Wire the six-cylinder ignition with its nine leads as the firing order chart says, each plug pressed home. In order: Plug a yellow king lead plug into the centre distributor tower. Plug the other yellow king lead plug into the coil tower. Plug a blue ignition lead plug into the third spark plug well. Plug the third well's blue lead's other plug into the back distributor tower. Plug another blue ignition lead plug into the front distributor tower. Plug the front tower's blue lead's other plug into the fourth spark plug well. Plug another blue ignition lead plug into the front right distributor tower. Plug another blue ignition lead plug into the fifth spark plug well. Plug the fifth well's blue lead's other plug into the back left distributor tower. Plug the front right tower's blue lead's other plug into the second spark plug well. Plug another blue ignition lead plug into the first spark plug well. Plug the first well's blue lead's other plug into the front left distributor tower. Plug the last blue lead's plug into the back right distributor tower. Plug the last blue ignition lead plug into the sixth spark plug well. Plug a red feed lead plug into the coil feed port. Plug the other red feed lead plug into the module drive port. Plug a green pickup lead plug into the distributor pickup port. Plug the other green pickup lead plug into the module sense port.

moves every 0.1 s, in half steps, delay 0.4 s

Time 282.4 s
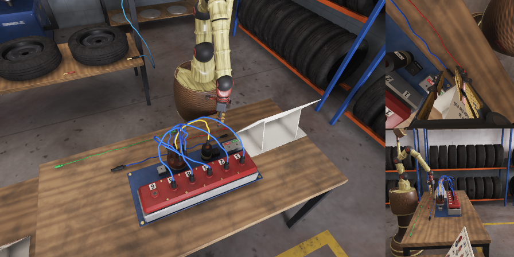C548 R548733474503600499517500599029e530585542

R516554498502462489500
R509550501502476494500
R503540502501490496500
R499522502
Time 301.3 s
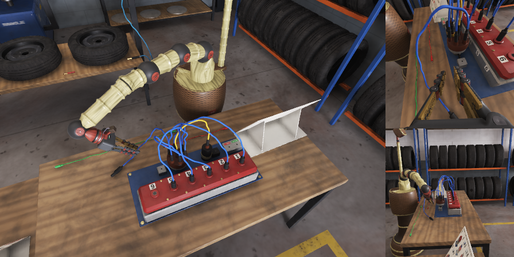C548 R435725415566574517524501403024e453655485

R442526486470464550500
R452526486468466549500
R465526487466466545500
R476526489466466542500
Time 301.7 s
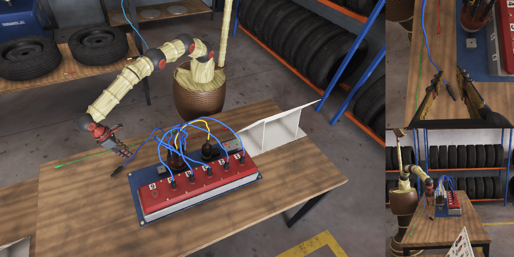C548 R424728414530594516547500411035e462639486

R479532491466468538500
R485546493469474530500
R489558495474480521500
R494556498484488513500
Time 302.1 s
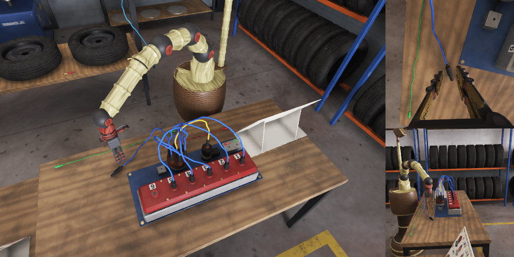C548 R414734410497600497566500425035e470625493

R497540501493494507500
R503520502
hold
hold
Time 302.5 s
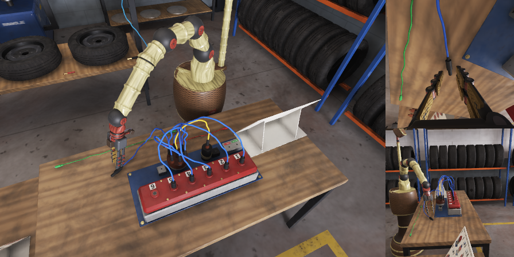C548 R411745409481595476578500437035e474621499

hold
Re501516503
R502502504498498499500
R503504507
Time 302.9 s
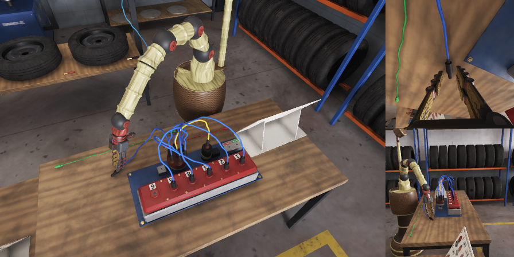C548 R411749409479594474579500438035e474623499

R505506510499498502500
R505504510499498502500
R506504509
R505504508500498500500
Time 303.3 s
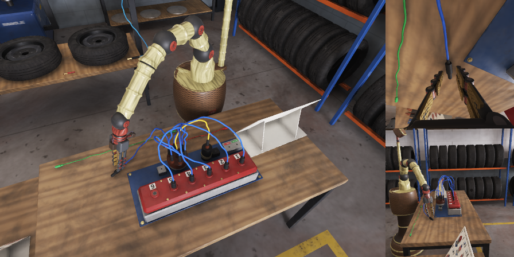C548 R411749409480594474579500439035e474624499

R505506508500496500500
R505506508
R503504509497498501500
R505504510497498501500
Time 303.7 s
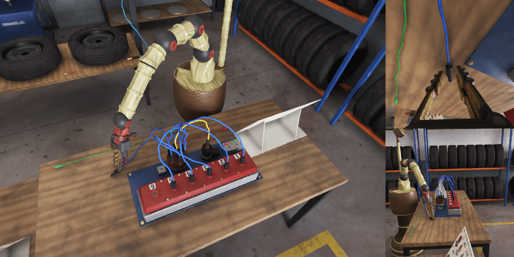C548 R412751410480594473580500440035e474624500

R505504508500496500500
R501506503500498500500
R497506498
R497508498
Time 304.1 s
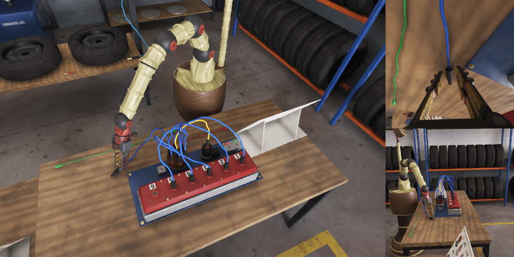C548 R413753412480594472581500441035e474624500

R496504495
R497504498
R497504498
R497506498
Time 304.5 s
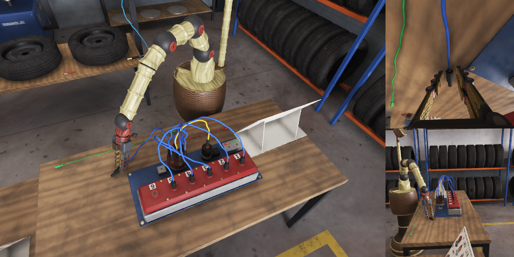C548 R413755412480594472582500442035e474625500

R496506495
R501496503
hold
hold
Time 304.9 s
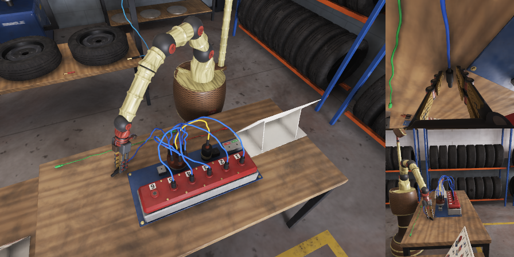C548 R412757410480594472582500442035e473627499

hold
hold
hold
hold
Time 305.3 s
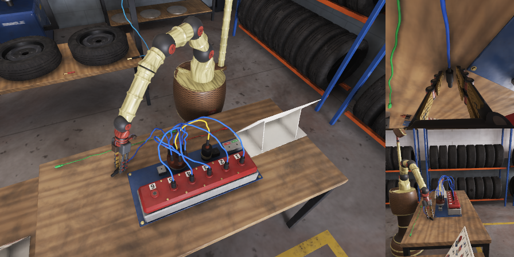C548 R412757410480594472582500442035e473627499

R501494503500500500465
hold
hold
hold
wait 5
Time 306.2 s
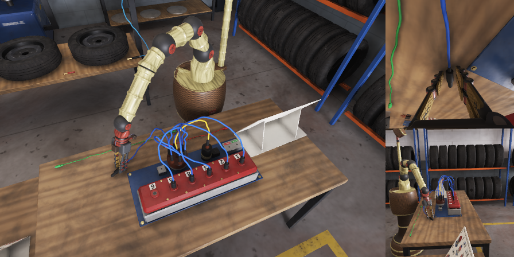C548 R412757410480594472582500442031e473627499

hold
hold
hold
R506472506503502499500
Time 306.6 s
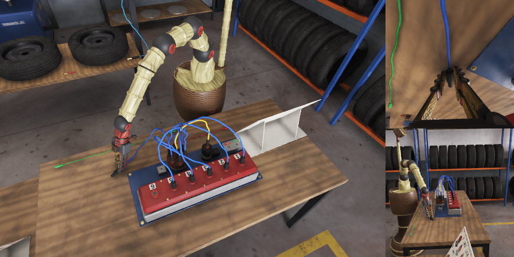C548 R412757410480594472582500442020e473627499

R513448509505508496500
R522424507513520487500
R529422507523530479500
R527430499529538474500
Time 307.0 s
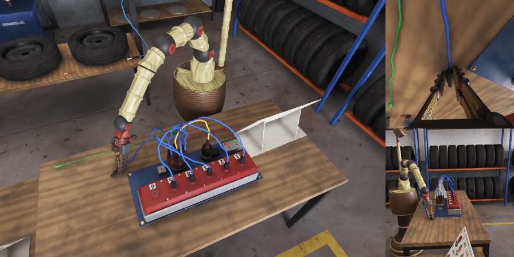C548 R412757411480594472582500442020e473627499

R528446494529540471500
R530454491525540469500
R533452490522540466500
R538450489520540465500
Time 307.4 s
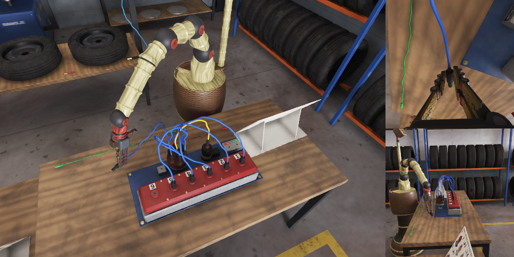C548 R416743411486598485572499430020e475621499

R541450484517540463500
R547450476515540462500
R550448471512540460500
R553448466510540459500
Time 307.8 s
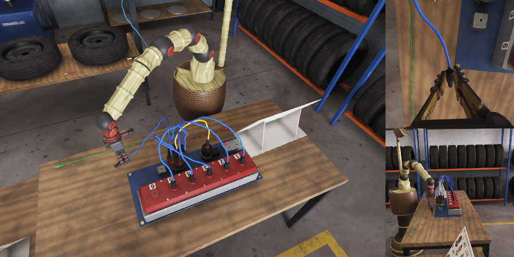C548 R422734409507600504549500413020e472626491

R554446461506540458500
R554450454504538457500
R552450450501538455500
R549456446498538456500
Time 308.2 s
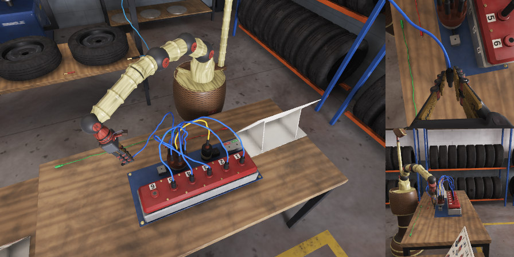C548 R431724403534594508523500403020e466636485

R549456443494536453500
R551460440492536454500
R552468438490534453500
R552474434486534452500
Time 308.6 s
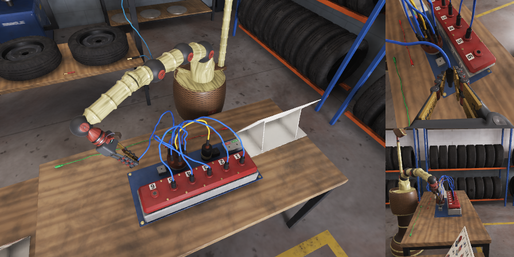C548 R442714392560580498496500400020e461649481

R554490432483532456500
R552506438485528464500
R552526450488520475500
R541532467493512486500
